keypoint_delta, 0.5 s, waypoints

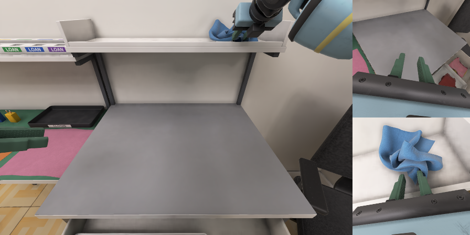R 217 63 557, 1 54 84, 100 0 -1, 28. L -284 208 217, 61 51 61, 71 0 -70, 30. Base. Head 0 36. Camera 540, 0 59 81, 100 0 0

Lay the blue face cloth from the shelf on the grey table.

R501503503498501500498501501 L500500500 B500500500 E500501
